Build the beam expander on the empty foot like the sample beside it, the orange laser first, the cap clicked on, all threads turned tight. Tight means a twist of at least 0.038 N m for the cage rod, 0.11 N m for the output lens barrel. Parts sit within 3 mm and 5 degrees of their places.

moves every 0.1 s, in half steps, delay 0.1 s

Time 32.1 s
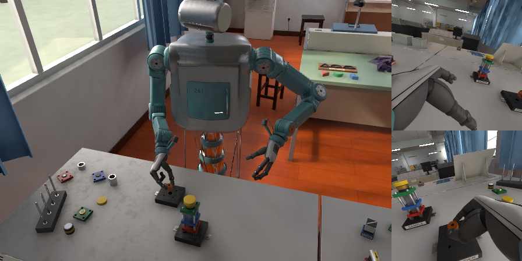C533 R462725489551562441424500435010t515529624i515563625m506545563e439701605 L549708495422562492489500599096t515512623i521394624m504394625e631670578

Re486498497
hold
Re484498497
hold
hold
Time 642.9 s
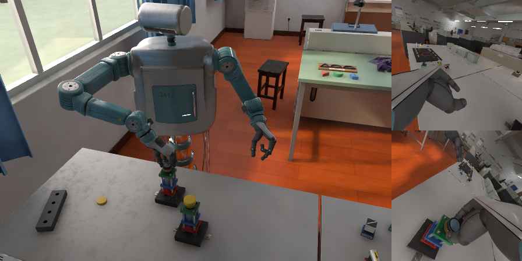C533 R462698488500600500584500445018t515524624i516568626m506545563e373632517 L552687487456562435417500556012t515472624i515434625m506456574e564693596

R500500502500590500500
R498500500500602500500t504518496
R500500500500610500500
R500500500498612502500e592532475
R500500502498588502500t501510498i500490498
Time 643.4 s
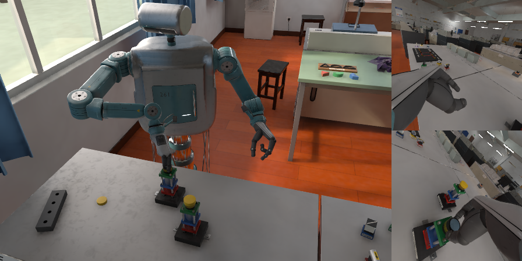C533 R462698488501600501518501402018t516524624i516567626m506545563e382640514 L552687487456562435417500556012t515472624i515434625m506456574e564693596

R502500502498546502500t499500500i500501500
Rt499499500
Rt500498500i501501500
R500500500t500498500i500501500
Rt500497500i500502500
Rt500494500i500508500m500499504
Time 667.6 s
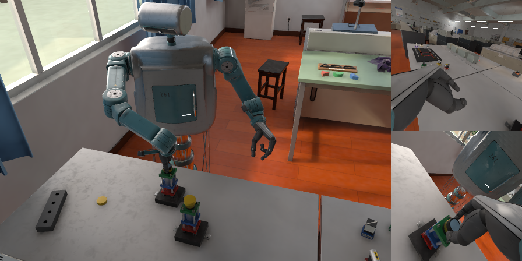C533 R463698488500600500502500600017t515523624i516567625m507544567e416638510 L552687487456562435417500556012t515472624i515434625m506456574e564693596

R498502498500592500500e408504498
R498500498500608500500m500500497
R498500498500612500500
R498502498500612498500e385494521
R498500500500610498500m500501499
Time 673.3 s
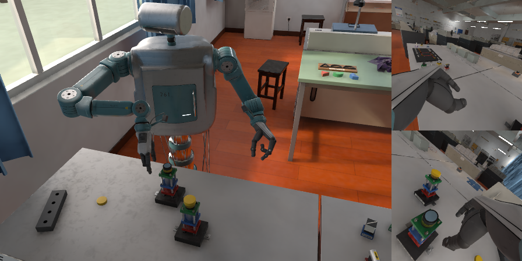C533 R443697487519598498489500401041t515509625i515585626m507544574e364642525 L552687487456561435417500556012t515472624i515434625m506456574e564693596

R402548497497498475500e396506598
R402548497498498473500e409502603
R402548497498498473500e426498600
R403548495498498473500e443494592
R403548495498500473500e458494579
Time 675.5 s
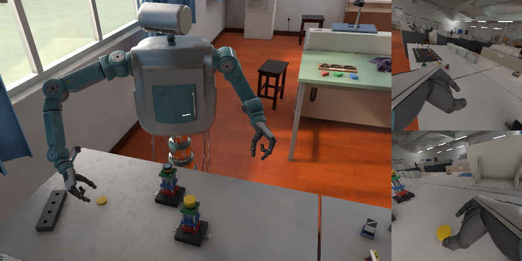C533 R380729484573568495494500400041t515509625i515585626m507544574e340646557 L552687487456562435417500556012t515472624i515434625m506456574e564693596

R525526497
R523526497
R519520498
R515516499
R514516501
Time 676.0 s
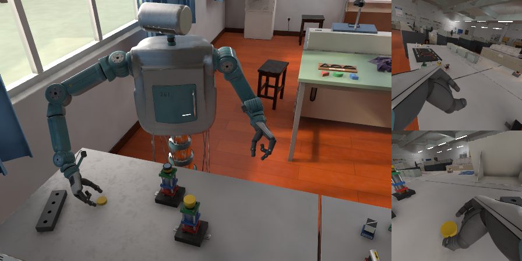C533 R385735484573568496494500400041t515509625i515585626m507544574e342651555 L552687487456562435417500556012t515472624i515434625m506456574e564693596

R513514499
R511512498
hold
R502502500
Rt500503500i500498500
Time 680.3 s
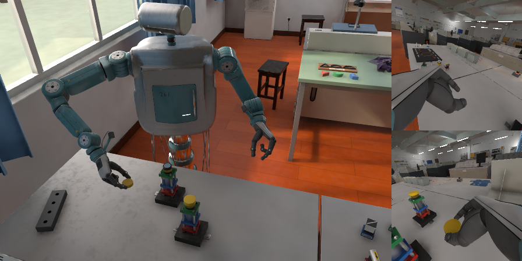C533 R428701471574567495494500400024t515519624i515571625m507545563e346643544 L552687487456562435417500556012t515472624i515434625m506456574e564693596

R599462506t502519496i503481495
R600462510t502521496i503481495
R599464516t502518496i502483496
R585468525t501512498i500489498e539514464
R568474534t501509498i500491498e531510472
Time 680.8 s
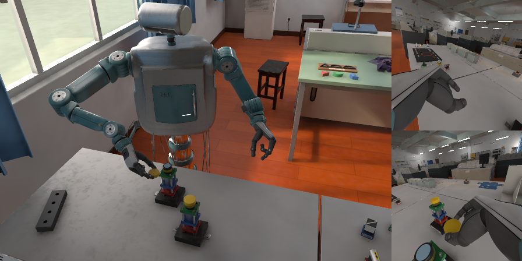C533 R454691475574567495493500400024t515519624i515571625m507545563e355649534 L552687487456562435417500556012t515472624i515434625m506456574e564693596

R544480543t501508499i501492499e517510487
R526488547e506512501
R512498546e500514508
R509508541i501491498e498516510
R505514526e498514508
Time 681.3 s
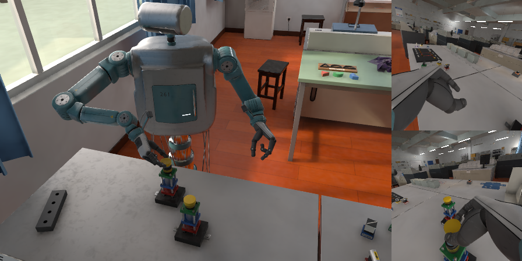C533 R461689486574567495493500400025t515519624i515572626m507545563e357652534 L552687487456562435417500556012t515472624i515434625m506456574e564693596

R502514511e501510504
R501510504e502506502
R500506500e502502500
hold
R500500500
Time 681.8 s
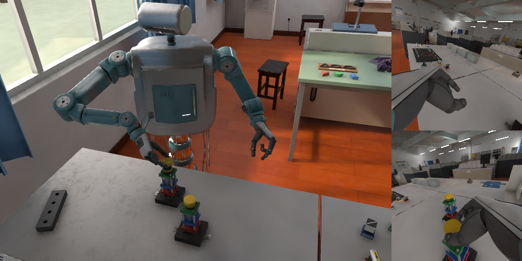C533 R461691487574567495493500400025t515518624i515571625m507545563e357654535 L552687487456562435417500556012t515472624i515434625m506456574e564693596

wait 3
R498504500
R498510500500502502500
R498512500
R500512500
R500512500
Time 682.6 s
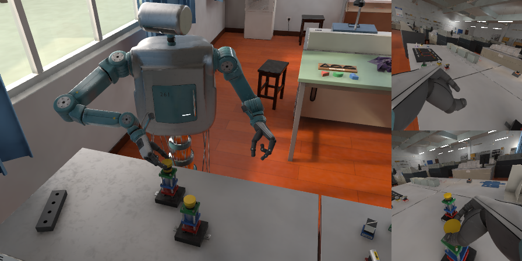C533 R461693487573568494493500400025t516518624i515571625m507545563e358655535 L552687487456562435417500556012t515472624i515434625m506456574e564693596

R500512500
R500510500
R500508500
R500506500
hold
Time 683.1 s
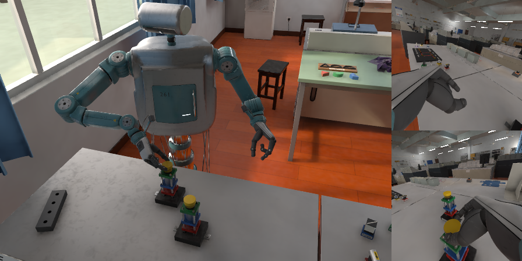C533 R461695487573568494493500400025t516518624i515571625m507545563e358656535 L552687487456562435417500556012t515472624i515434625m506456574e564693596

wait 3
Rt500505499i500496499
Rt500499500i500499500
Ri500501500
Rt500498500i500502500
Rt500498500i500502500
Rt500497500i500503500
Rt500494500i500508500m500499504
Rt500497500m500498507
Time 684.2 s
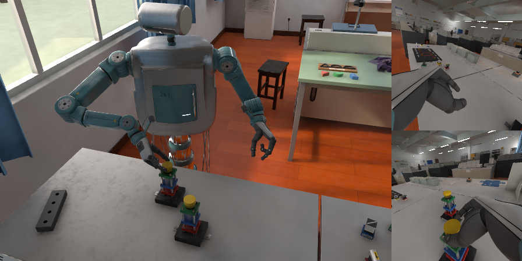C533 R461696487573568494493500400030t516515624i515575625m507545563e358657536 L552687487456562435417500556012t515472624i515434625m506456574e564693596

Rm500499508
Rm500500506
Rm500500505
hold
R502494500502500502500
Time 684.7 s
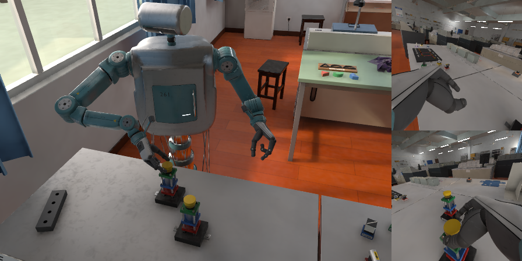C533 R461696487573568494493500400035t516512624i515581625m507543573e358657536 L552687487456562435417500556012t515472624i515434625m506456574e564693596

R502486502
R502482502501500504500
R500480502499500506500
R502484502t499506500i500494500
R502492500502500502500t499511500i500489500
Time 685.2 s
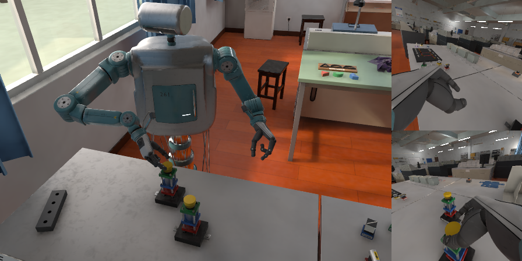C533 R461692488571571494493500400034t515513624i515580625m507543574e358654534 L552687487456562435417500556012t515472624i515434625m506456574e564693596

R500498498502500502500t499512500i500488500
R500502500499500504500t500511500i500488500
R500502500499500504500t501510500i501488500
R500502500501500504500t500510500i501488500
Rt500511500i500494500
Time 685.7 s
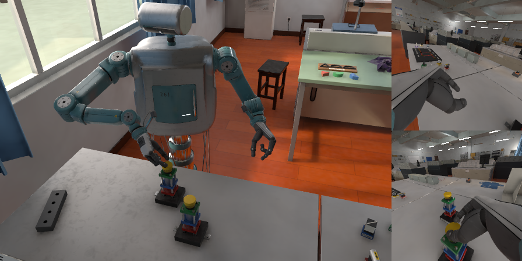C533 R461692488568573495493500400009t515529625i516562626m507543574e359653533 L552687487456562435417500556012t515472624i515434625m506456574e564693596

R500500500500500502500t500504500i501495500
R500500500500500502500t500505500i500497500
R502500500501500504500t501502499i501495499
Rt501509497i502490497m500500498
R500500500499500504500t500502500i500499500m499501500
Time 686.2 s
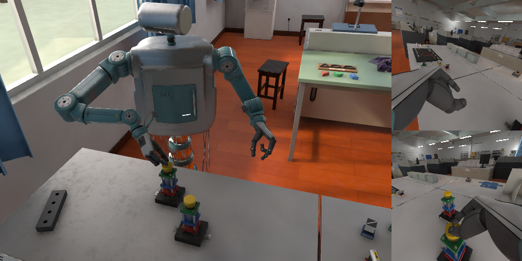C533 R461692488566575495493500400000t516537624i517554625m507543574e360653532 L552687487456562435417500556012t515472624i515434625m506456574e564693596

R500502500i499503501
R502500500500500502500t499498501
R500502500502500502500m500500501e504490493
R500500500501500504500
R500504500
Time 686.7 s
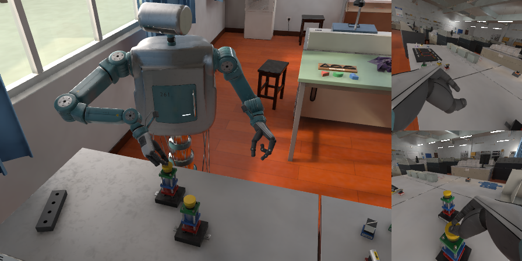C533 R461692488564576495493500400000t515537624i516557626m506544574e361651530 L552687487456562435417500556012t515472624i515434625m506456574e564693596

R502510500
R500516500
R500522500
R500530500
R500536500
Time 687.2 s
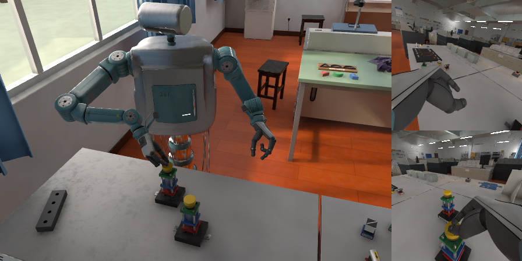C533 R461693488565576494493499400000t518537624i516555625m506544574e361652531 L552686487456561435417500556012t515472624i515434625m506456574e564693596

R500542500t497500500
R502548502t495500500
R502550502t494500500
Rt493500500i499504501
R501502496500500500500t492499500i498505501
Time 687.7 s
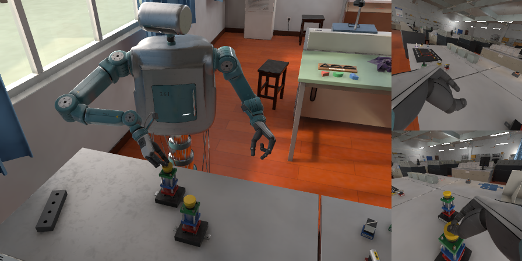C533 R461694487566575493493497400000t519537624i517554625m506544574e360653532 L552686487456561435417500556012t515472624i515434625m506456574e564693596

Rt491499500i498506501
Rt491499500i498505501
Ri499500500
Ri500498500 L500500500
R500506498
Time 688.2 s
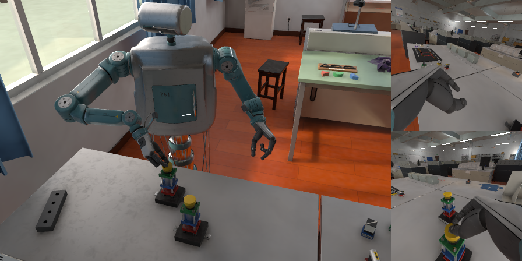C533 R461693487566575493493497400000t515537625i516558626m506544574e360653532 L552687487456561435417500556012t515472624i515434625m506456574e564693596

R500504500
R500502500
hold
R498502500
R498498502502500502500
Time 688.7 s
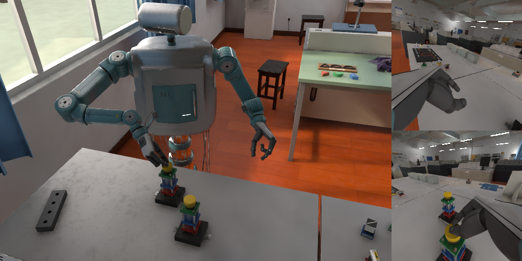C533 R462692487566575493493497400000t513537625i516557626m506544574e360653532 L552687487456562435417500556012t515472624i515434625m506456574e564693596

R495492503503500503500t497498500i500501500
R487484505504500501500t498491500i499507500
R472476506504500499500t503486500i499512500
R454474506501500494500t504483500i499517500e456470531
R441478505501500488500t504482500i500519500e444470549
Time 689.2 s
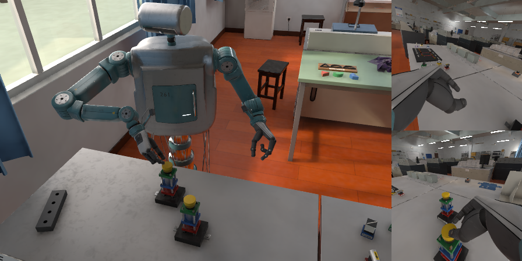C533 R456688488566575495493500400015t513525625i515567626m506544574e355648535 L552687487456561435417500556012t515472624i515434625m506456574e564693596

R438482504501500486500t502483500i500518500
R444482504499500487500
R460486503498500491500
R477492501499500494500
R488498499
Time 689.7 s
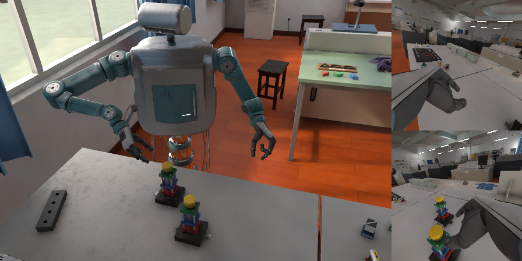C533 R444684489573568495493500400041t515509625i515585626m506544574e344644547 L552687487456562435417500556012t515472624i515434625m506456574e564693596

hold
hold
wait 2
R508506500t500501500
R519512498500500498500
R533520497
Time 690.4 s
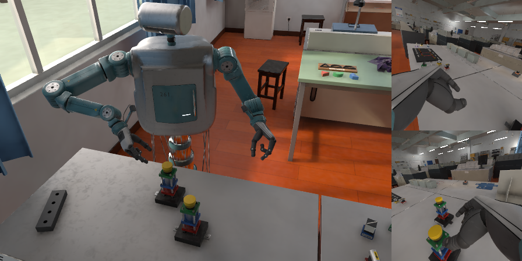C533 R445685489574567495493500400041t515509625i515585626m506544574e345645546 L552687487456562435417500556012t515472624i515434625m506456574e564693596

R546528496499500496500
R550532497
R546532498499500496500
R535524498e527524481
R525518499500500498500
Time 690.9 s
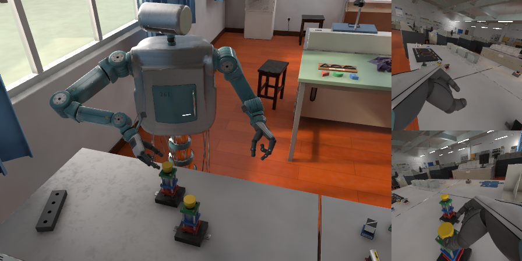C533 R456692488576565495493500400040t515509625i515585626m506544574e353654540 L552687487456562435417500556012t515472624i515434625m506456574e564693596

R519516498
R516518500
R516516500
R513512499
R508506500
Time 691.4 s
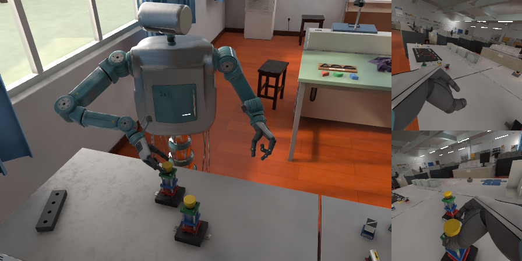C533 R461696488576564495493500400040t515509625i515585626m506544574e356657538 L552687487456562435417500556012t515472624i515434625m506456574e564693596

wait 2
Rt500502500i500498500
Rt500504500i500496500
hold
Rt500504500i500496500
Rt500503500i500495500
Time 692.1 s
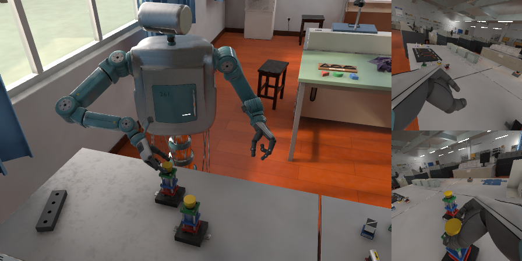C533 R461696488576564495493500400035t515512625i515581626m506544574e357658538 L552687487456562435417500556012t515472624i515434625m506456574e564693596

Rt500503500i500495500
Rt500503500i500495500
Rt500504500i500494500
Rt501504500i500494500
Rt501504500i500494500
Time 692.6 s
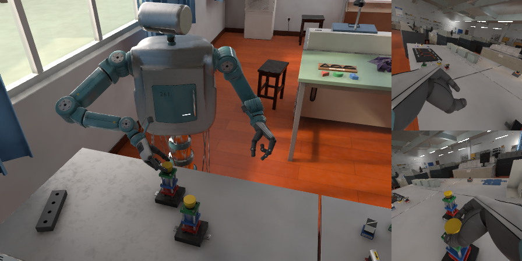C533 R461696488576564495493500400027t515517625i515574626m506544574e357658538 L552687487456562435417500556012t515472624i515434625m506456574e564693596

Rt500504500i500499500
R500500500t500502499i500495499
Rt501507499i501490498m500500498
Rt501512498i502485497m500500497
Rt501513498i502485497m500500497
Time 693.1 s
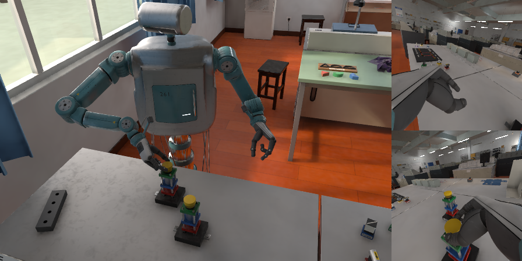C533 R461696488576564495493500400024t515519624i515572626m506544573e357658538 L552687487456562435417500556012t515472624i515434625m506456574e564693596

R500498500t501514498m500500497
R500496500m500500497
R500494500m500500497
R500492500m500500497
R500492500
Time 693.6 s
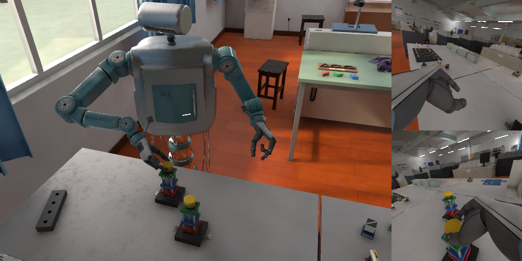C533 R461695488576564495493500400024t515519625i516571626m506544568e357658537 L552687487456562435417500556012t515472624i515434625m506456574e564693596

R500492500i501486497m500500497
hold
Rm500500497
R500498500
hold
Rt502514497m500501498
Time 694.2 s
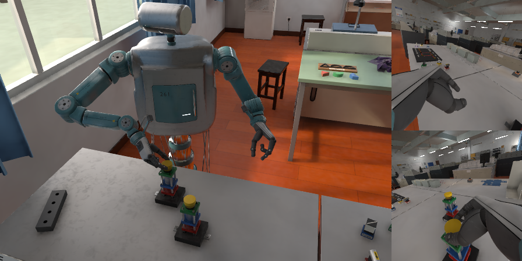C533 R461694488576564495493500400024t515519624i515571626m506544563e357657537 L552687487456562435417500556012t515472624i515434625m506456574e564693596

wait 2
R500502500
R500504500
R500506502
R500508502
R500508500
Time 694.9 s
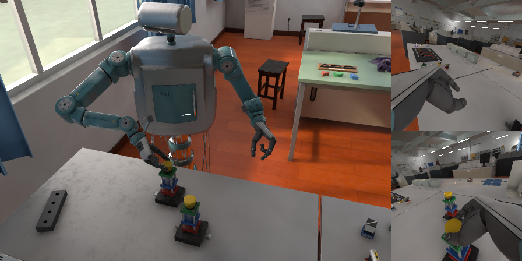C533 R461696488576564495493500400024t515519624i515571626m506545562e357658538 L552687487456562435417500556012t515472624i515434625m506456574e564693596

R500506500t502510499i501489498
Rt500503500i500496500
Rt500499500i500501500
Ri500501500
Rt499498500i500501500
R500502500t499497500i500502500
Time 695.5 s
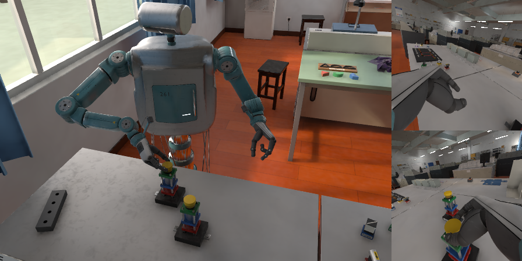C533 R461696488576564495493500400027t515517624i515574626m506545562e357659538 L552687487456562435417500556012t515472624i515434625m506456574e564693596

Rt500494500i500507500m500500502
Rt500490500i500513499m500499506
Rt500493500i500510499m500499509
Rt500496500i500505500m500499508
Rm500500506
Rt501500500i500499500
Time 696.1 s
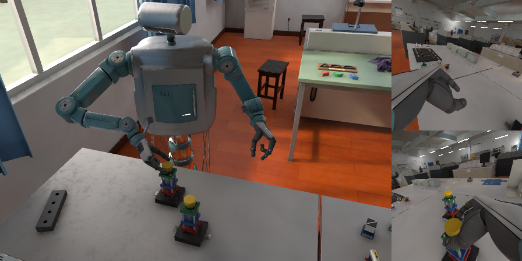C533 R461697488576564495493500400041t514509624i515586625m506543571e357659538 L552687487456562435417500556012t515472624i515434625m506456574e564693596

Rm500500502
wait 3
R498498500t500499500i500501500
R490494500
R479488501
R462478504
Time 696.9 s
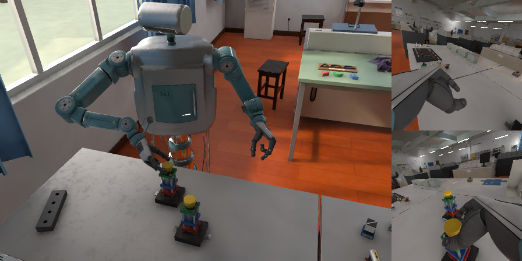C533 R460696488576564495493500400041t515508624i515585625m506543574e356657539 L552687487456562435417500556012t515472624i515434625m506456574e564693596

R446470504
R438464504e452448532
R441466505
R456474505
R473484502
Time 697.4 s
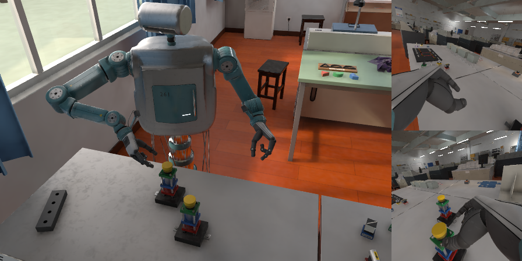C533 R446688489576564495493500400041t515508624i515585625m506543574e345647547 L552687487456562435417500556012t515472624i515434625m506456574e564693596

R486492499
hold
hold
hold
hold
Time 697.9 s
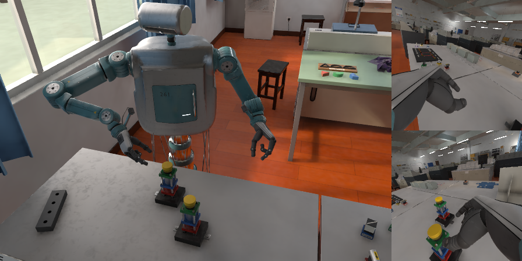C533 R443686489576564495493500400041t515508624i515585625m506543574e344645548 L552687487456562435417500556012t515472624i515434625m506456574e564693596

hold
hold
hold
hold
hold
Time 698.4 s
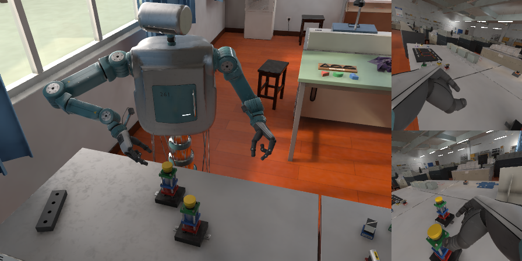C533 R443686489576564495493500400041t515508624i515585625m506543574e344645548 L552687487456562435417500556012t515472624i515434625m506456574e564693596

hold
hold
hold
hold
hold
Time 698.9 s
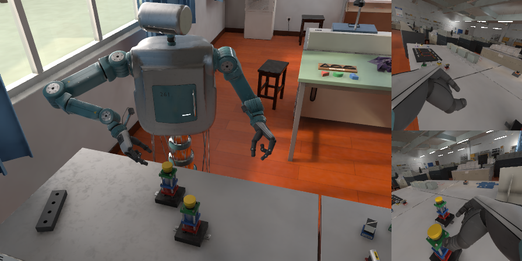C533 R443686489576564495493500400041t515508624i515585625m506543574e344645548 L552687487456562435417500556012t515472624i515434625m506456574e564693596

done
